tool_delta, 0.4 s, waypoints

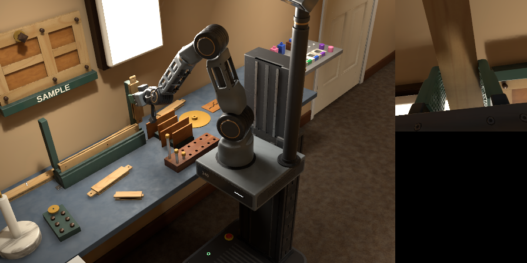R -302 877 1593, -64 35 68, -72 0 -69, 45. Base. Camera 1964, -3 56 83, 100 5 0

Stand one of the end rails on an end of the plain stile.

R503514512498498500490 B500500500
